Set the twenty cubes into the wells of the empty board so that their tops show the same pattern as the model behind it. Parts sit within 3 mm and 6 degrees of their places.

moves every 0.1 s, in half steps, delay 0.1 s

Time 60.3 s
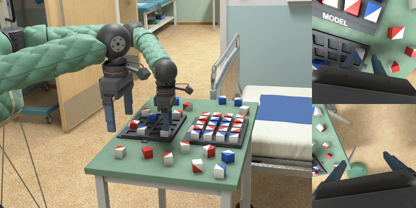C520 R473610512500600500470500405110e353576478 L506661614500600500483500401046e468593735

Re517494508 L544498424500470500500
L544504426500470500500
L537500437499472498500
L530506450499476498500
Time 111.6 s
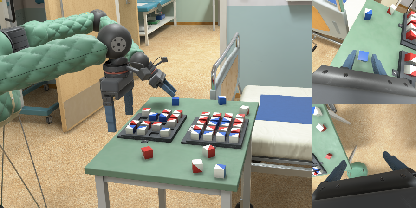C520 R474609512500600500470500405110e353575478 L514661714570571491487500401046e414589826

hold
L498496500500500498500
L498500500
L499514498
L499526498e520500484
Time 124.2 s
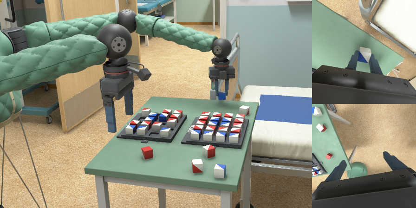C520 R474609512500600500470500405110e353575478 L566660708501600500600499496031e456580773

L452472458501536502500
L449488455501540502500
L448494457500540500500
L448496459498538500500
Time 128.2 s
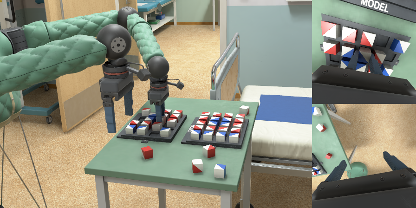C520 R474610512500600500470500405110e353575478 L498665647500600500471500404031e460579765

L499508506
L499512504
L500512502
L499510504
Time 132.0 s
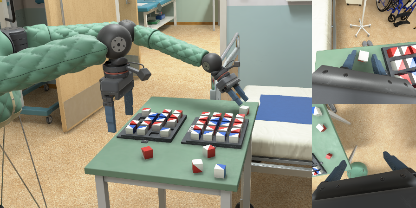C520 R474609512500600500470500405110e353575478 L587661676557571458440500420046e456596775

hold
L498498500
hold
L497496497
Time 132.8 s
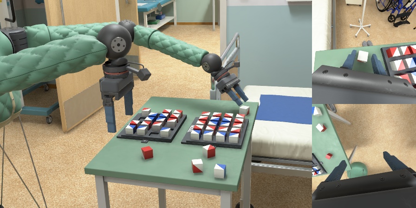C520 R474609512500600500470500405110e353575478 L586661675557571458441500420046e456596775

L496528499500502500500
L498536501
L498530501
L496520501
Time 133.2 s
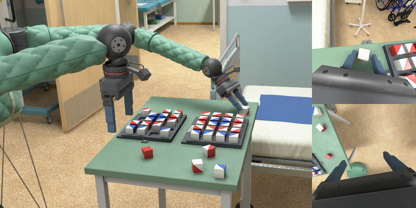C520 R474609512500600500470500405110e353575478 L586669675556571457440500420046e456600774

L498508500e507510479
hold
hold
L496498501
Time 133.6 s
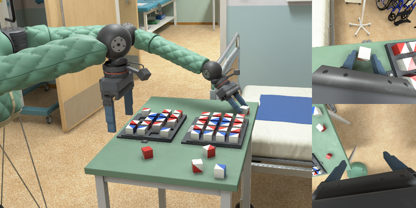C520 R474609512500600500470500405110e353575478 L586670675557570457440500420046e456600774

L496498501500500500479
hold
hold
hold
hold
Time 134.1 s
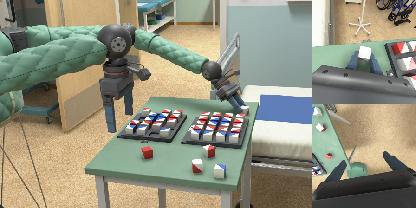C520 R474609512500600500470500405110e353575478 L586670675557571457440500420031e456600774

hold
L496484501500500500490
L494464501501502502500
L482442498506506508500
L464428494511514513500
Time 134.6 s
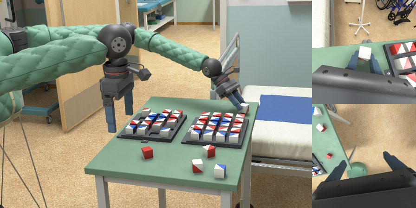C520 R474609512500600500470500405110e353575478 L585664675554573458438500421031e456597775

L449428490516520518500e507466487
Re519500508 L435448487518522521500e509468486
L427466485520522521500e508476481
L426482485522522521500e509482478
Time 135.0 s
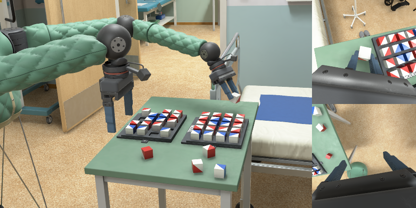C520 R474609512500600500470500405110e353574478 L572653672537584461427500431031e455589776

L423494486524524520500e513484472
L426498485524524520500
L425498487525524518500
L425496487525524516500
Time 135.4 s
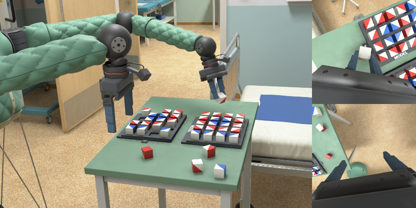C520 R474609512500600500470500405110e353575478 L557652669519594471417500445031e456584774

L423498488527524517500
L423498486527524515500e518482459
L425498487528522513500e515480460
L427498487528522513500e516482457
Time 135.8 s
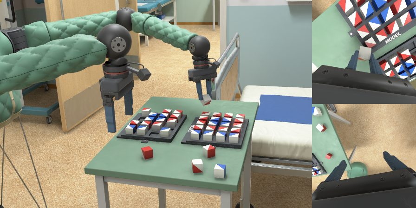C520 R474609512500600500470500405110e353574478 L541652667506599488408500460031e457579771

L425500487528524511500e517484455
L425496487529524509500
L425498487529522509500
L427496487529522507500
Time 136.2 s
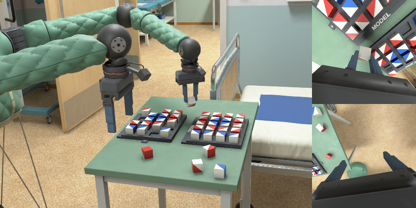C520 R474609512500600500470500405110e353574478 L525652663498600509403500477031e459574765

L425498489529522507500e516484448
L427498489530522505500e514480448
L427498487530522503500e515482446
L427498487528522502500e515488444
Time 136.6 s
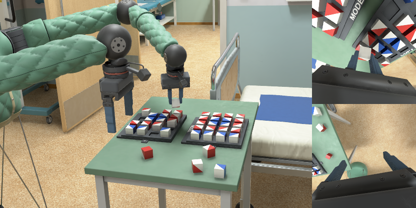C520 R474610512500600500470500405110e353574478 L510652660499595531400501493031e461568757

L427496489531524501500e514484442
L427496489529522501500e512482439
L425498489529522499500
L429498489530522497500
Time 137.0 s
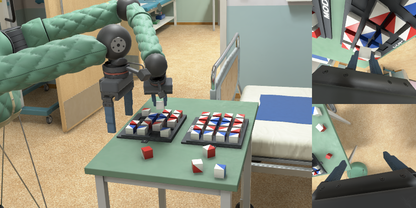C520 R474610512500600500470500405110e353574478 L494652658506586551401501511031e463563747

L427504489530522497500
L427516487528522494500e512492423
L435528489524520495500e507474409
L450536493517512496500e505480419
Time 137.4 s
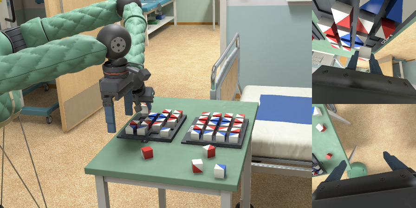C520 R474609512500600500470500405110e353574478 L479656655518574565404500527031e464558732

L468536497509506498500e506508446
L484534500e508526473
L495524505
L499512504
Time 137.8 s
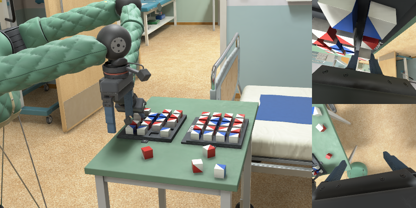C520 R474610512500600500470500405110e353574478 L475663654521571568404500529031e465559726

hold
L498498500
hold
hold
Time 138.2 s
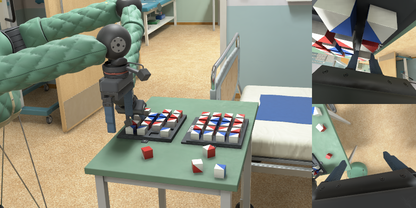C520 R473609512500600500470500405110e353574478 L475664654521571567404500529031e465560726

hold
hold
hold
L499498504
hold
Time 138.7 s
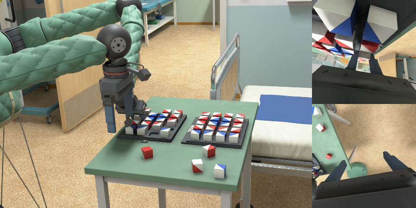C520 R474610512500600500470500405110e353574478 L475664654521571567404500529031e465560726

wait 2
L499500504
L499502504
L497508503
L498512501
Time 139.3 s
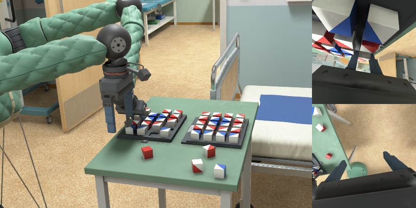C520 R474609512500600500470500405110e353574478 L475665654521571567404500529031e465560726

L498510501
L499508504
hold
hold
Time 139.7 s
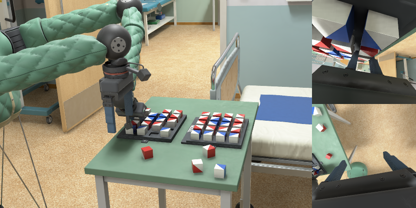C520 R474610512500600500470500405110e353574478 L475667654521571567404500529031e465562726

hold
R506502508500500500460 L500498502500500500510
R520508513500500500460 L500494502500500500505
R538520523500500500460 L499480504
R551530528500502500460 L502462511498500500500
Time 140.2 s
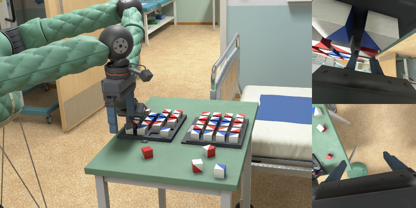C520 R477611513500600500470500405093e357575480 L475667655521571567404500529036e465561727

R560534534498502500464 L506442526491500502500
R561534537 L510430543485500505500e481466580
R561534539 L515428561480500506500e474468601
R562534535 L519434570480500506500e470480612
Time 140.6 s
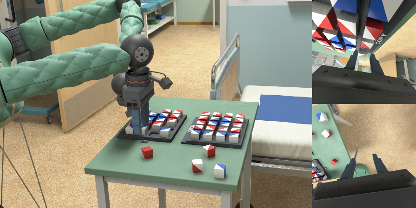C520 R490620520499600500469500405047e370578487 L477655661519577561405500530036e461553744

R564536535 L520440572480500508500e467494615
R566540536 L522446573478500507500e461500614
R564538533500502498500 L522448573478500507500e458504609
R564538535 L522448575480500506500e455508605
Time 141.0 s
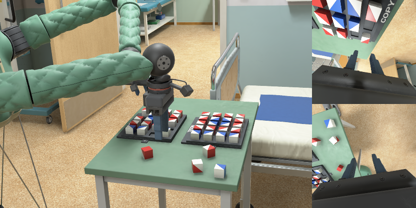C520 R504628527500600500469500405047e383581496 L482643676515586548405500530036e451551771

R562534535 L518448572480500506500e453510598
R560536533 L519448570480500508500e452516591
R563536531 L521448571480500508500e451520587
R562538533 L521446571480500506500e451522579
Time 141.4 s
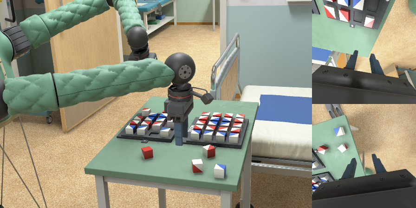C520 R518637535500600500468500405047e395585507 L487632692511593534405500530036e439553793

R562538533500502500500 L519448570480498506500e452526573
R562538533 L519446570480500506500e452524567
R562552533 L521446571478500507500e453524559
R559566530 L519448570478500507500e455524553
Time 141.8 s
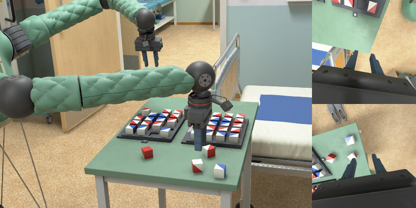C520 R532646542499600500468500405047e408590522 L491621707506598519405500530036e426559810

R551570526 L519448566480500506500
R540564522 L517452559482500506500
R522544511 L510464543485500505500
R508520502 L506474528489500504500
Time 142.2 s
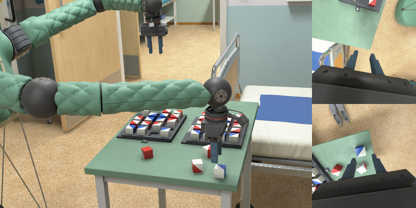C520 R543660548499600500467500405047e416597535 L496611721501600504405500530036e416564820

R500506498 L501484513
L498494501498500500500
hold
R496496501
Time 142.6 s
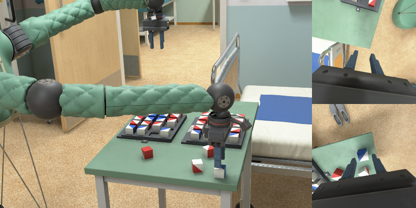C520 R544662548500600500468500405047e417597536 L496609724500600499405500530036e415565822

hold
hold
hold
L497496497
L496494493
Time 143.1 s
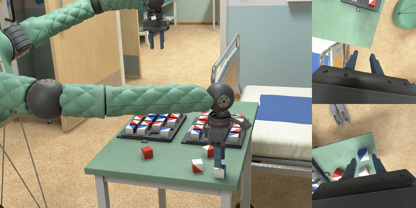C520 R544662548500600500468500405047e417597536 L497609724500600500405500530036e415565822

hold
hold
hold
R498510500500502500500
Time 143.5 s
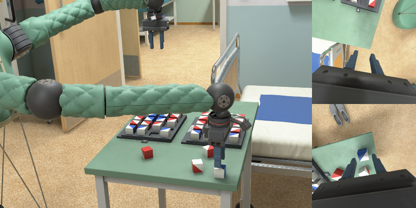C520 R544662548500600500468500405047e417597536 L496609724500600500405500530036e415565821

R498524500
R498532501
R498526501
R496518501
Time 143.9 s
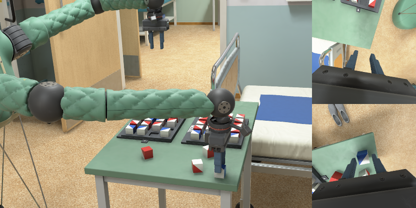C520 R544668548500600500467500406047e417600538 L496609724500600500405500530036e415565821

R496508499
R496500499
hold
R496496499500502498479
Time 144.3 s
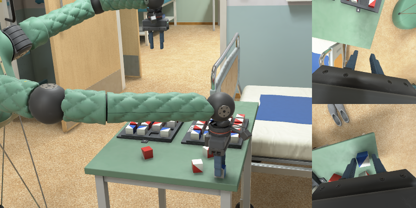C520 R544670548500600500467500406047e417601538 L496609724500600500405500530036e415565821

hold
R496496499500500500500
hold
R496492501
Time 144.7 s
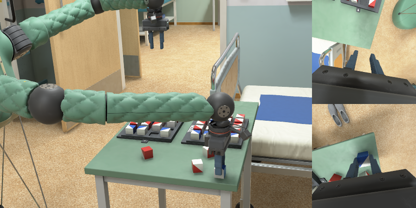C520 R544670548500600500466500406031e417601537 L496609724500600500405500530036e415565821

R493474503
R490452508500500500490
R478434526
R465434545
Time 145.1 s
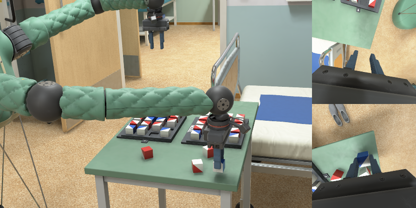C520 R542662551500600500466500406031e416597534 L496609724500600500405500530036e415565821

R450446564500498500500
R443470577
R440486582
R440496582
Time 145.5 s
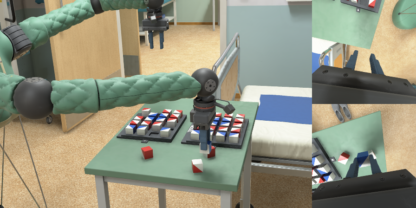C520 R531654566500600499467499406031e410593525 L496609724500600500405500530036e415565821

R440500581502498500500
R440498582
R439498584
R442498581
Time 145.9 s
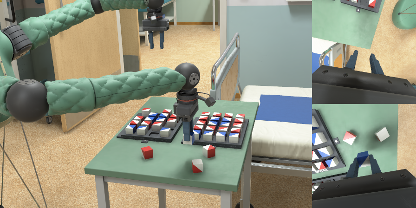C520 R519654584501600500468500405031e408593521 L496609724500600500405500530036e415565821

R440498582e506502510
R440498581500498500500
R440498581
R440500582
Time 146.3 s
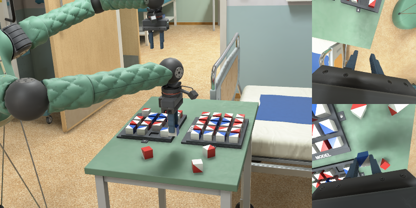C520 R506655602501600499469500405031e408592521 L496609724500600500405500530036e415564821

R442496583
R443498579502498500500
R446506574
R452518563
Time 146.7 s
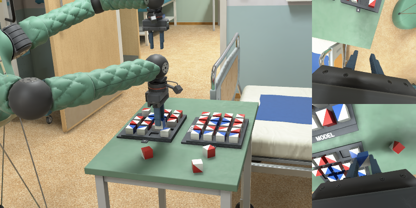C520 R495656619501600500470500405031e410593524 L496609724500600500405500530036e415564821

R468528542
R483532519
R492530506
R496524501
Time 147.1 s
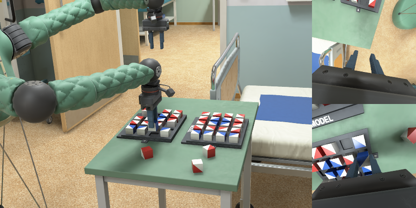C520 R490663625500600500469500405031e411596526 L496609723500600500405500530036e415564821

R498512500
R499504498
hold
hold
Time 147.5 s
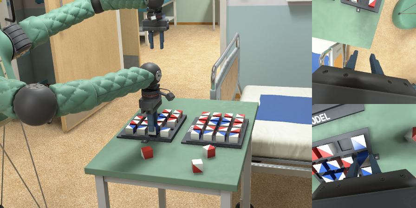C520 R490665625501600500470500405031e411598526 L496609724500600500405500530036e415564821

hold
R498500500500500502500
R500504500500498502500
R500508500
R498512500
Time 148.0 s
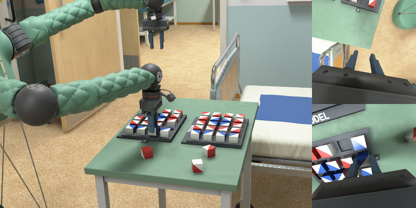C520 R491666625499600500470500404031e411598527 L496609724500600500405500530036e415564821

R498510500
R498506500
hold
R496500499
